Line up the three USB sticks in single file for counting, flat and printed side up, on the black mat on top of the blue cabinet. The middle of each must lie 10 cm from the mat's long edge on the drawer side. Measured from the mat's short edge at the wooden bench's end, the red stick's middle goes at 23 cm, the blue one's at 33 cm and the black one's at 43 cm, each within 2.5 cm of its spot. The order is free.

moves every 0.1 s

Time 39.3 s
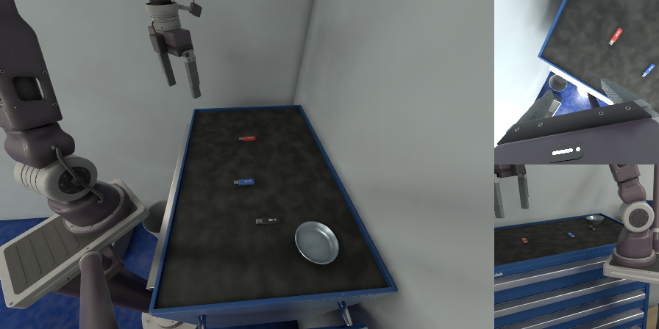C547 R452566385500600500576500436110e423488331

R500500500500500500460
R508505499500504500460
R520512497500509500460
R534520494500515500460
R544526492500521500460
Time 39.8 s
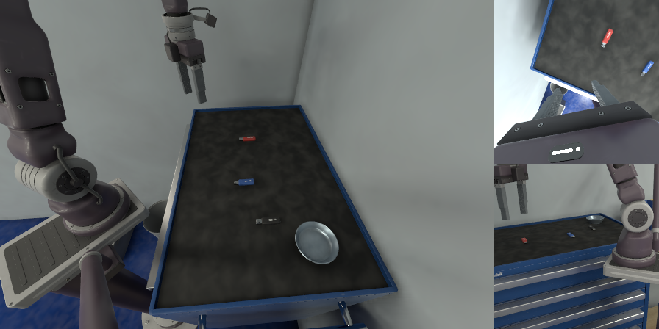C547 R462572384500600500565500424070e426489334

R551530491500524500472
R554531491500525499500
R553531492500524499500
R552532492500524499500
R548533492500523499500
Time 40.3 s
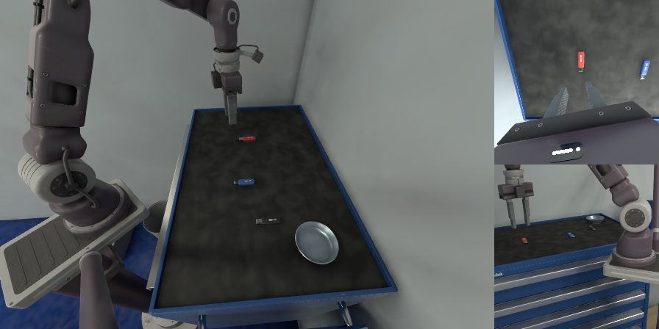C547 R486587380499600500531500405042e441498344

R545534492500520499500
R533531495500514499500
R521526497
R509518499501502499500
R503511500
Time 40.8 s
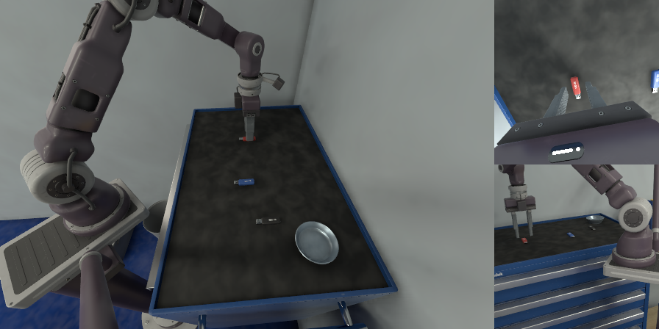C547 R501602377499600500510500400042e452508350

R501506500
hold
hold
hold
R499507501
R498513501500501500460
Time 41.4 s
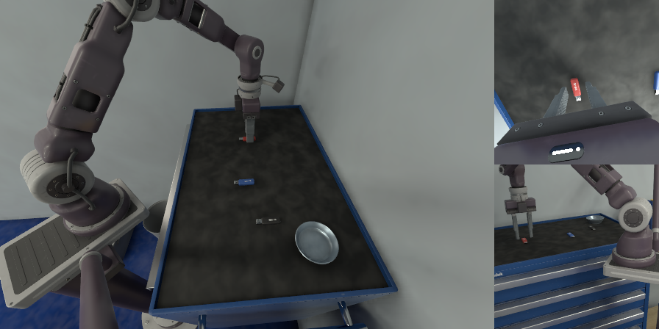C547 R501604378500600500510500400042e453509351

R498511501500501500460
R499504501500500500460
hold
R500500500500500500475
hold
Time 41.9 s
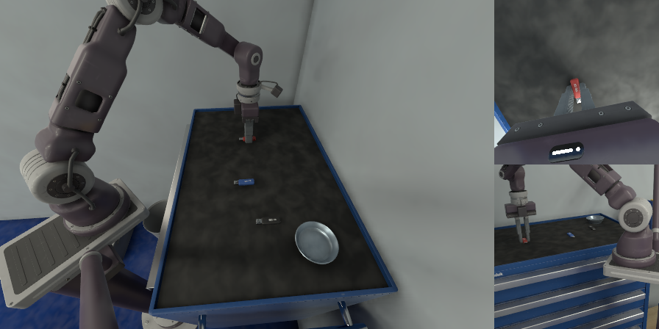C547 R501607378500600500509500400017e453510352

R500498499
R499490498500497500500
R498483494500493500500
R496482488500487500500
R494486483500483500500
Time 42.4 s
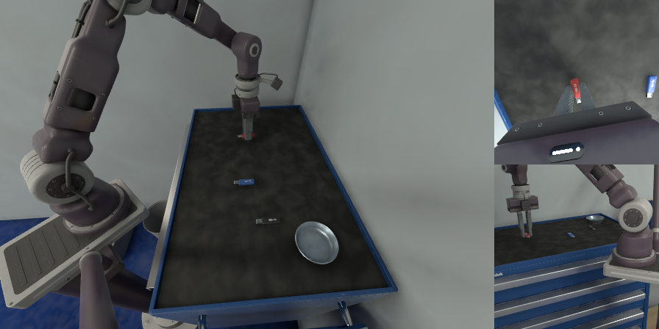C547 R500600374500600501522501403017e451506348

R495492487499488500500
R498497495499495500500
hold
hold
R494499483500493500500
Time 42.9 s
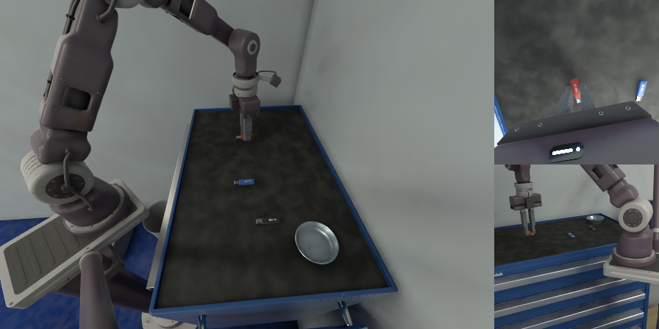C547 R499599371500600500531500405017e450504345

R487497465500483500500
R483496454500473500500
R482496452499466501500
R481497451499462501500
R481499450499461501500
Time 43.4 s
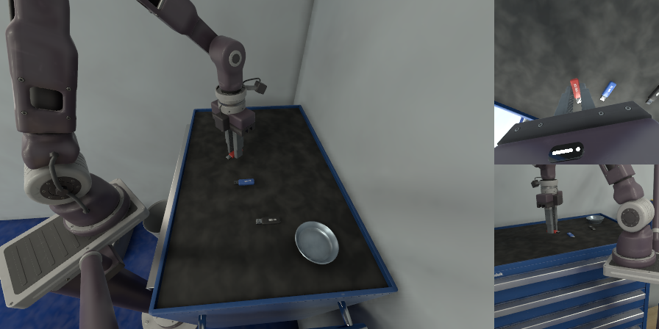C547 R491598350500600501571500430017e445493330

R481501451499461500500
R482503451499461500500
R483507452499462501500
R483511454499463501500
R487516465499472500500
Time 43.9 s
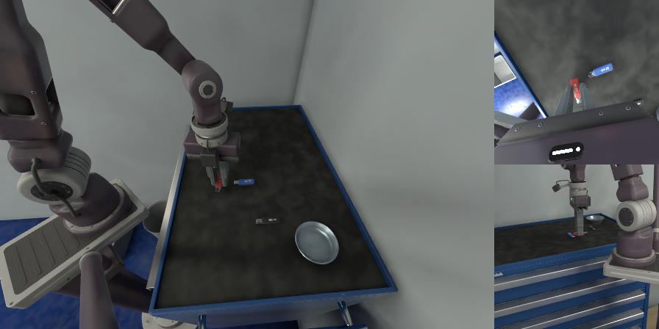C547 R482600325500600501600500492017e441488316

R492518479500482500500
R496515490500491500500
R499509496499497500525
R500504499
hold
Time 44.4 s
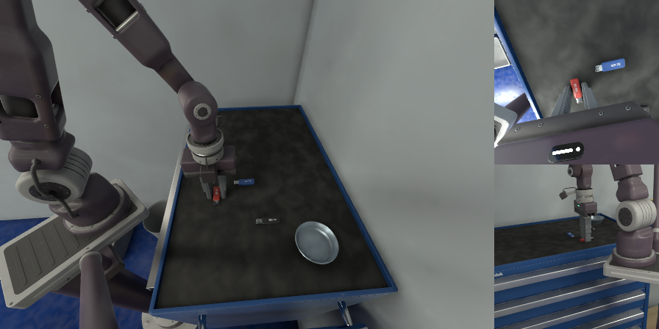C547 R480607319500600500600500509036e444489315

hold
hold
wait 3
R501491501500501500500
R502482501500504500500
R504479502500512500500
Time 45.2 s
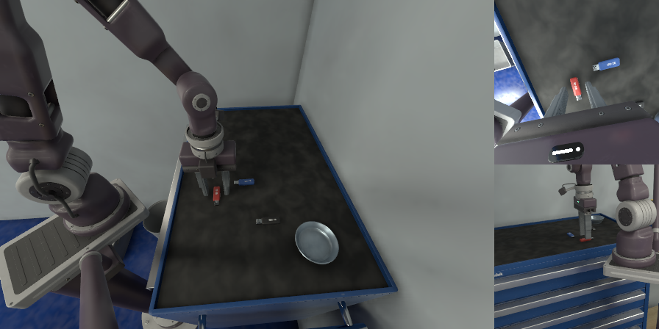C547 R481602319500600500600500504042e441488314

R507483503500521500500
R510487505500528500500
R512491507500532500500
R514494508500534500500
R515496508500535500500
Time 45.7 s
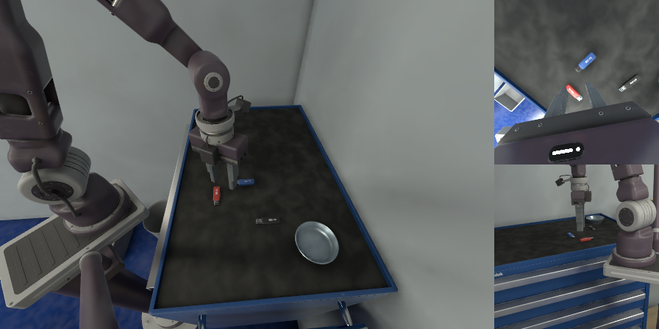C547 R486597322500600500591500458042e440488315

R516498508500535500500
R516500508500535499500
R516502508500535500500
R516502509500534500500
R516504508500533499500
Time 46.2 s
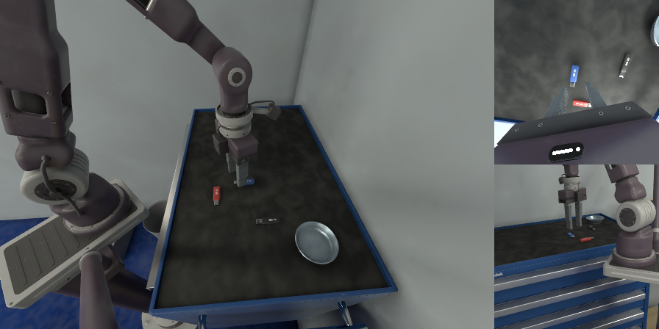C547 R494596327499600500548500412042e446491321

R515507507500533499500
R512510506500527500500
R508512505500519500500
R504511502501510499500
R502508501
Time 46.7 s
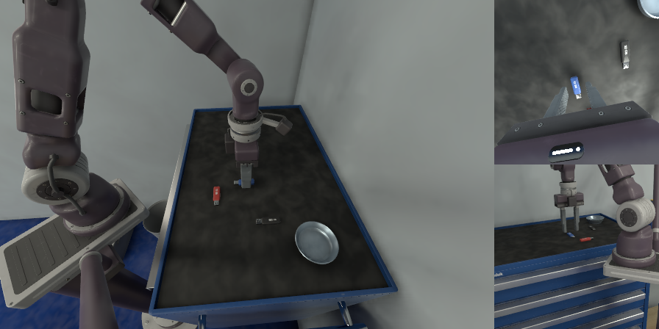C547 R499602329500600500507500400042e451495327

R500504500
R500502500500500500500
hold
hold
hold
R499507500500499500500
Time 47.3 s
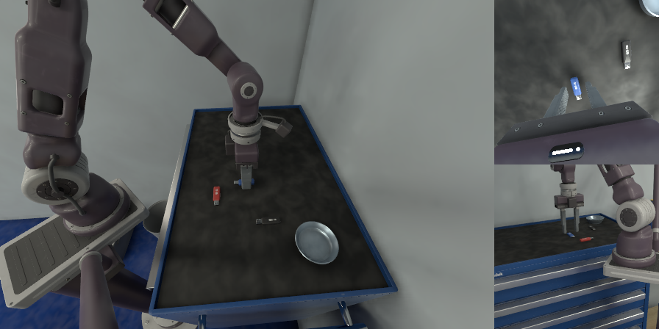C547 R499603329500600500507500400042e452496327

R500514501500498500460
R500512501500499500460
R500504500500500500460
hold
hold
hold
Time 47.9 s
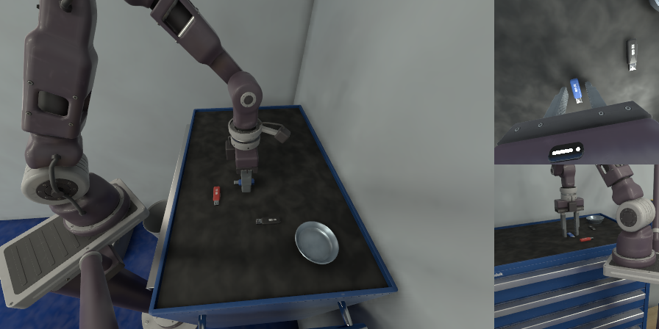C547 R499607330500600500508500400042e454497328

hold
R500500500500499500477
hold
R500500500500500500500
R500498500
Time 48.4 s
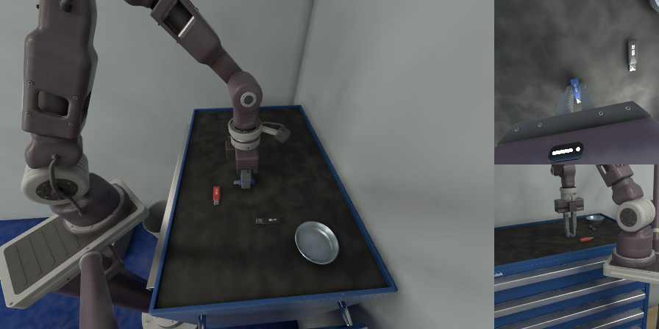C547 R499607330500600500509500400017e454497328

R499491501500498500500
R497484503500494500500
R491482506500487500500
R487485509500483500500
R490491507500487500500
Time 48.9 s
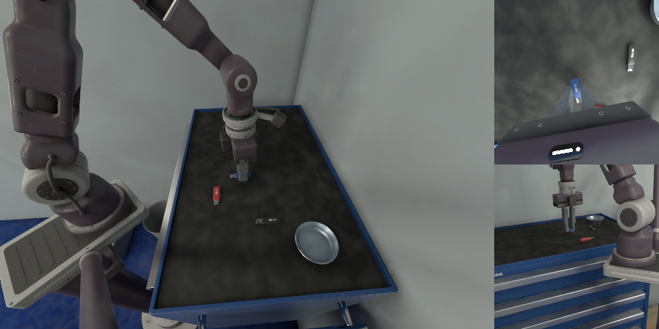C547 R496600332500600500525500403018e448494326

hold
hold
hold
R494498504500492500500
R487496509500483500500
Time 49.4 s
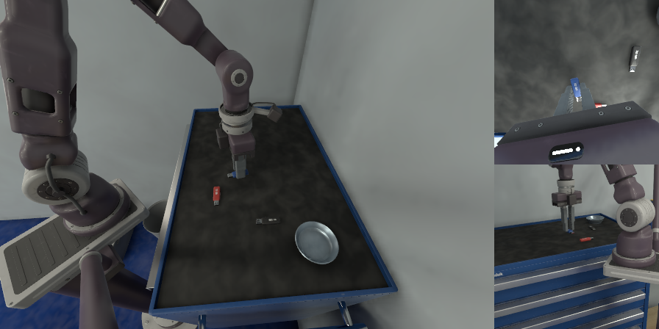C547 R495599333500600500530500405018e446493325

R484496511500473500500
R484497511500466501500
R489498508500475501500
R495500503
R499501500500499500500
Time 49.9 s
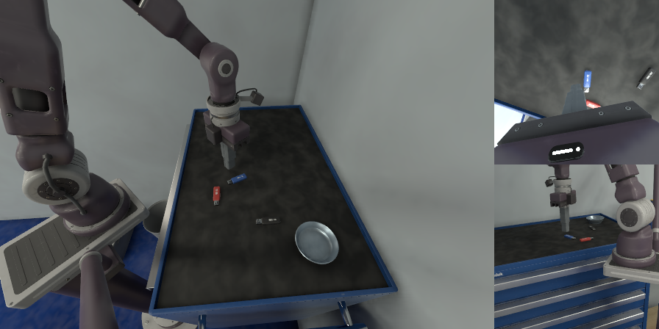C547 R488597337500600500568500427000e442491324

R500500500
hold
R502501498500502500540
R508505492500508500540
R514508488500515500540
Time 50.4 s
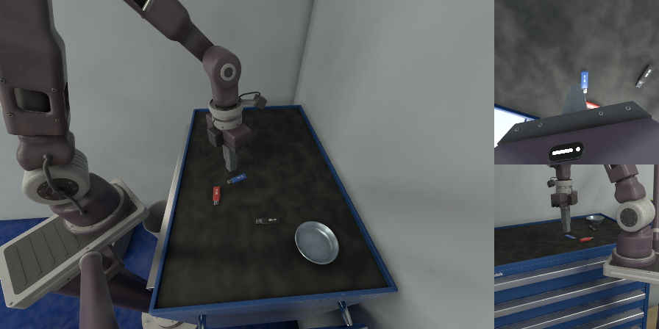C547 R490599335500600500562500421000e444491324

R515509488500518500540
R511509491500516500534
R506507495500510499500
R502505498
hold
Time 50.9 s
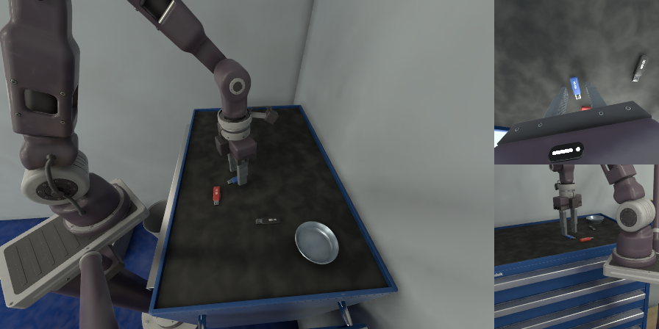C547 R494603332500600500546500411042e448494325

R500501500
hold
hold
R500508501
R500514501500500500460
R499511501500500501460
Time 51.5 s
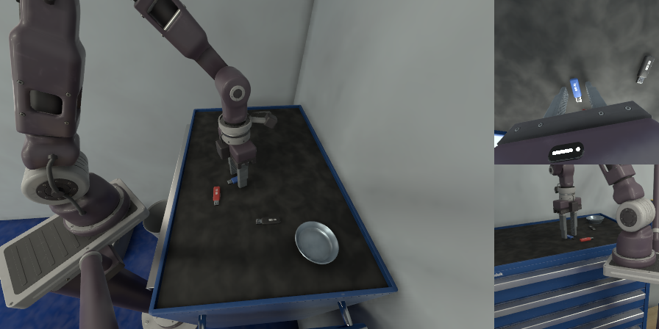C547 R494606332500600500546500411042e450495327

R499504501500500500460
R500500500500500500473
hold
hold
R500499501500499500500
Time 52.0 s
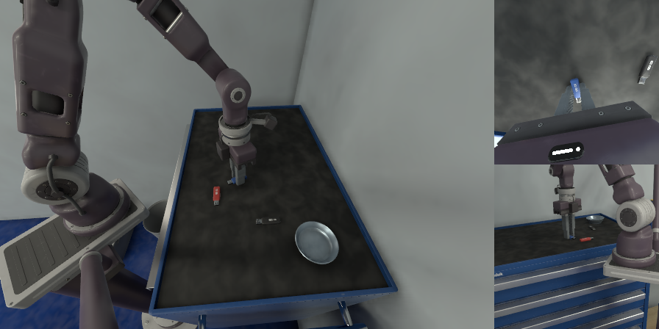C547 R494607333500600500546500411017e451495327

R499492501500498500500
R498485502500496500500
R494482505500490500500
R490484507500485500500
R492491505500488500500
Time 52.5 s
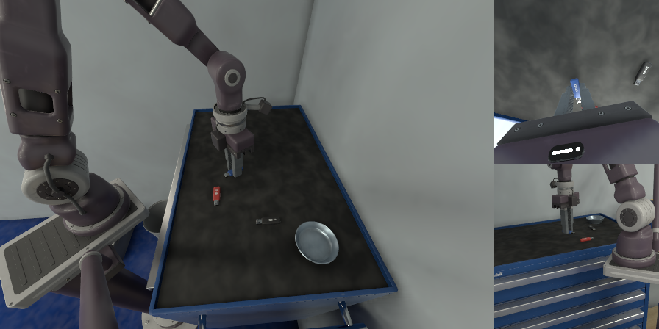C547 R491599335500600500560500420017e446492324

hold
hold
hold
R494497505500492500500
R487495510500482500500
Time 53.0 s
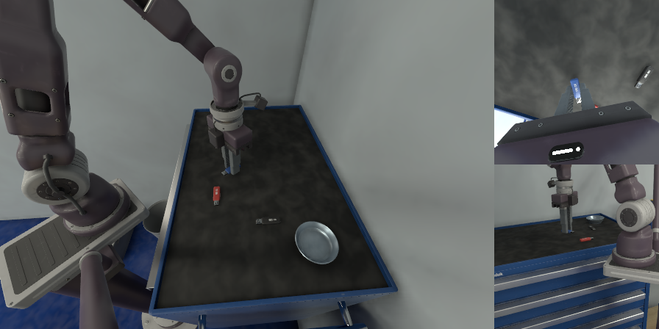C547 R489598336500600500568500426017e444491324

R484495512500474500500
R484498512500469500500
R484501511500466500500
R484504511500466501500
R486509510500465501500
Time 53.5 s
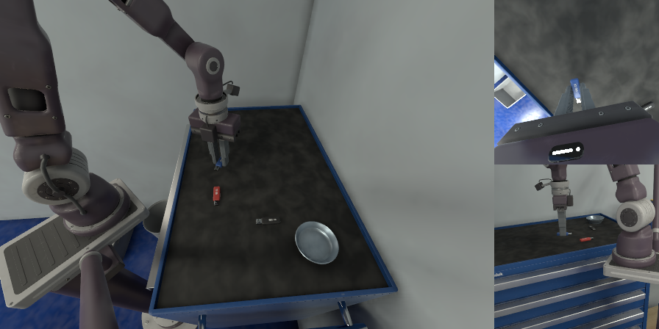C547 R481599342500600500597500476017e439489323

R490514508500467500500
R493516504500475500500
R496516502500484500500
R499513501500492500500
R500508501500498500525
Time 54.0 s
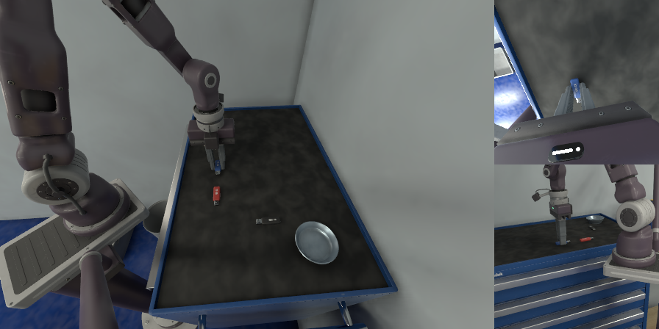C547 R478606344500600500600500509017e443491325

R500503500
R500501500
hold
hold
hold
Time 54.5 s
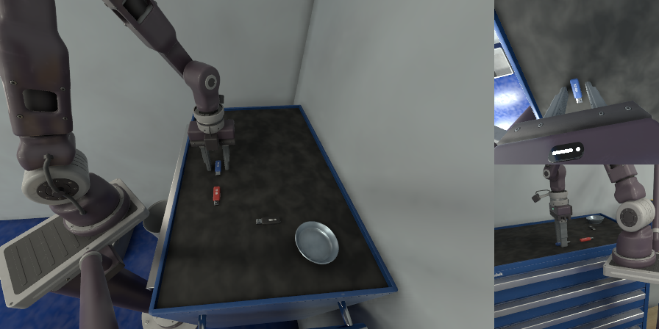C547 R478607344500600500600500509042e443491325

hold
hold
R502487497500501500500
R506476492500504500500
R514476483500512500500
R520483475500521500500
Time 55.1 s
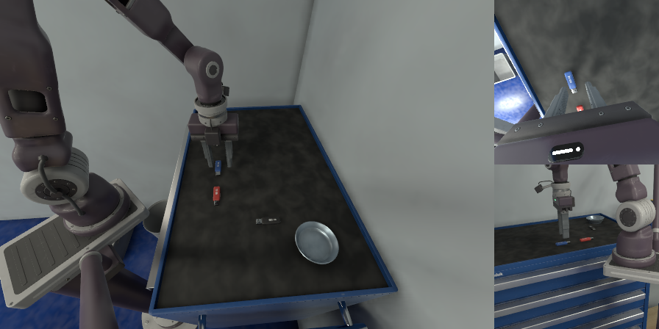C547 R481600341500600500600500501042e441489321

R524489470500529500500
R525493468500533500500
R526497468500535500500
R526498468500535500500
R526500468499535500500
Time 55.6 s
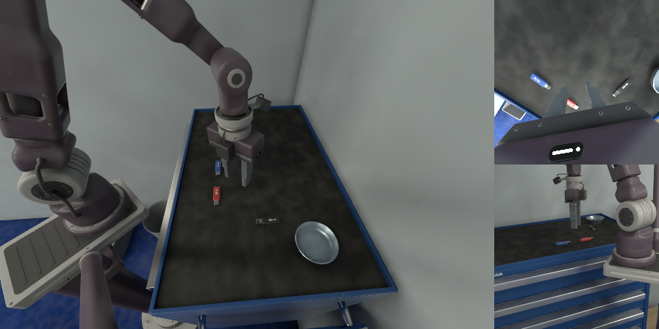C547 R496596323500600501581501441042e446491317

R526500467499535500500
R526501468499535500500
R526502468499535500500
R525505469499534499500
R525507469500533499500
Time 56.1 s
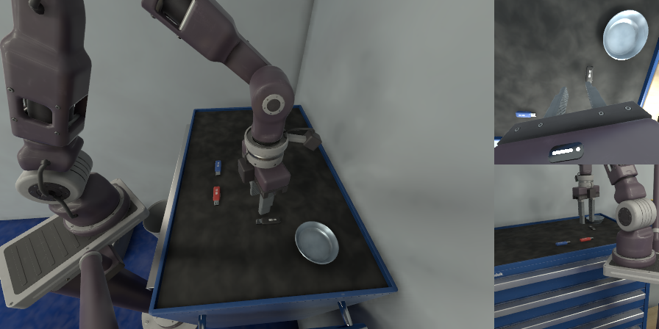C547 R508597308500600500535500406042e457496316

R520511476500526499500
R514513483499518499500
R507511491499509500500
R503508496500503500500
hold
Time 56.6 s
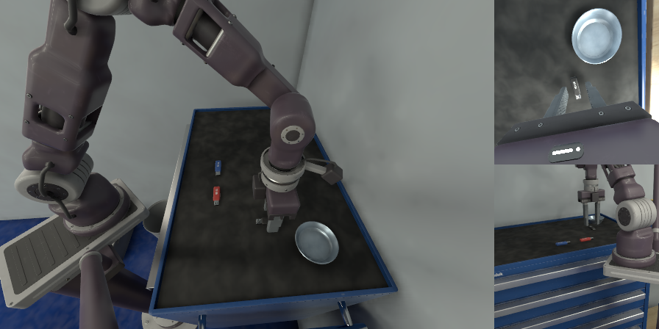C547 R514603300500600500507500400042e465501314

hold
hold
R500508501500499500500
R499514501500498500460
R499511500500498500460
R500504500500499500460
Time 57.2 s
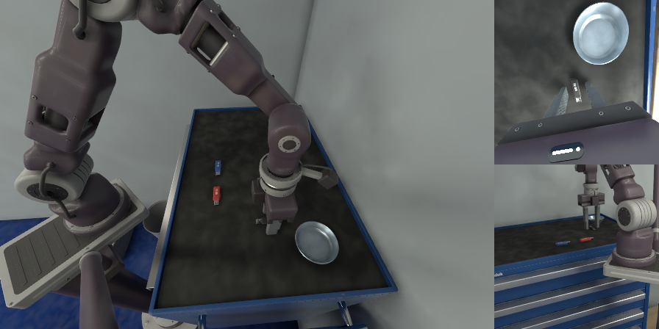C547 R514606300500600500509500400042e467503315

hold
R500500500
R500500500500500500479
R500499500
R499491502500497500500
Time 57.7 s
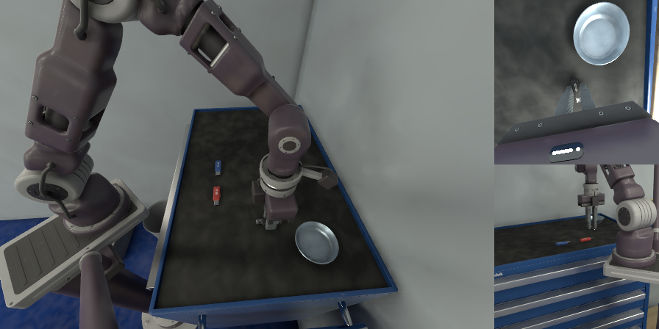C547 R514606300500600500509500400017e467503315

R497483505500494499500
R494482512500487499500
R491485516500483500500
R493492512500488501500
hold
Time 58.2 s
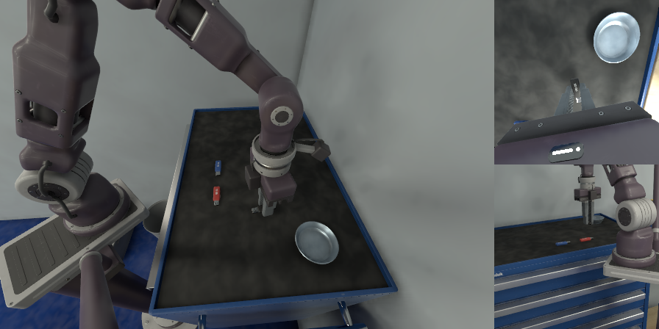C547 R511599305501600500528500404017e460498315

R500500501500499500500
hold
hold
R491499516500494500500
R482497533500487500500
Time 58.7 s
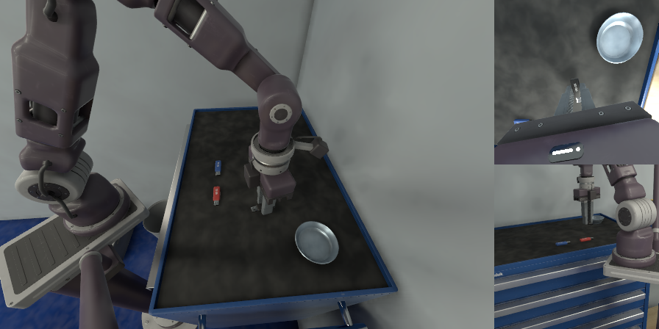C547 R510599308500600500533500405017e459497316

R475496545500478500500
R473497550500471501500
R471498553500467501500
R471498553501467501500
R471499554501466501500
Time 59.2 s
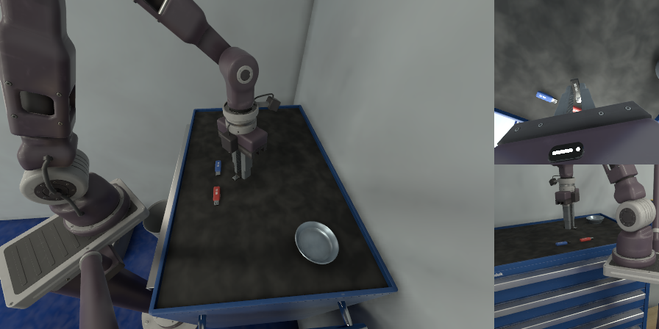C547 R496597334501600499574499433017e447492323

R471501554501466501500
R471503553501467501500
R471505552501467500500
R473510549501467500500
R477514542501470501500
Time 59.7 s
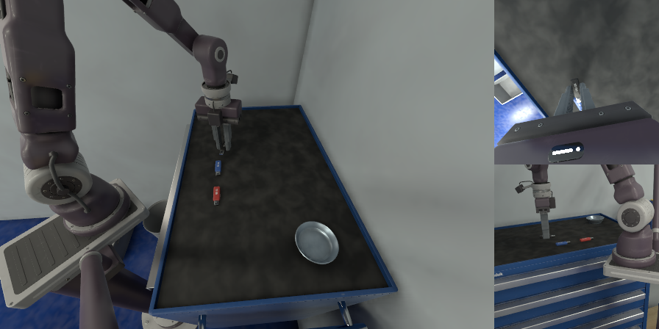C547 R482599358501600499598499481017e442493332

R485516529501479501500
R492516517501488500500
R497513507500495500500
R499508502500499500525
R500504500
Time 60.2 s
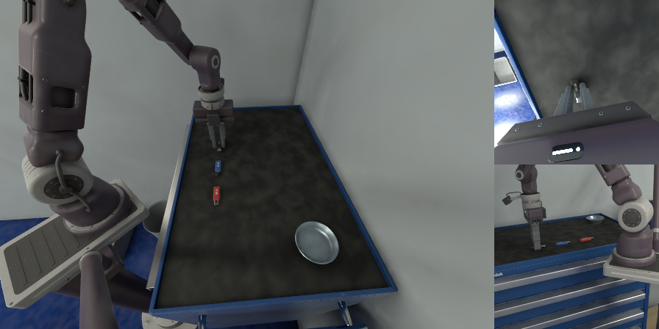C547 R476606369500600500600500509017e444496337

hold
hold
hold
hold
R500481500
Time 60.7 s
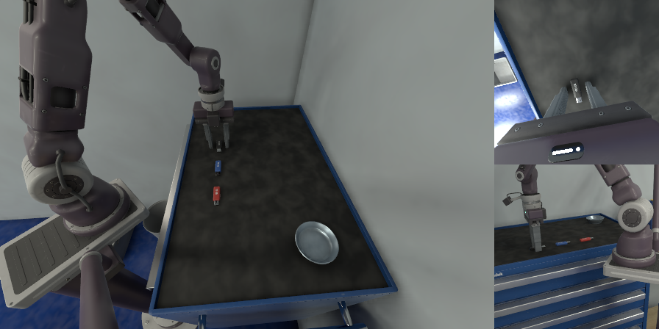C547 R476606369500600500600500508042e444496338

R500461500
R500450500
R500451500
R500461500
R500474500
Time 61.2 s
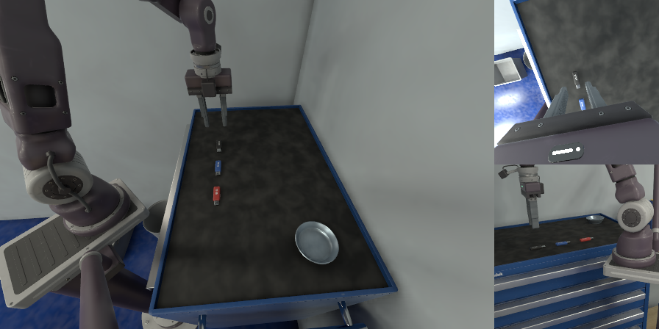C547 R476584369501600500600499508042e437490329

R500488499
R500496500
hold
R500500500
hold
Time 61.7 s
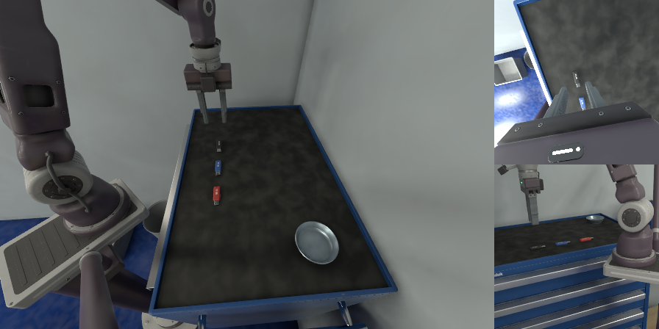C547 R476582369500600500600500508042e436490328

hold
hold
hold
hold
hold
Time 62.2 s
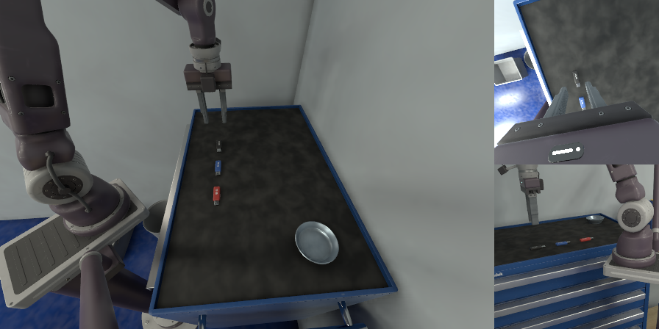C547 R476582369500600500600500508042e436490328

done
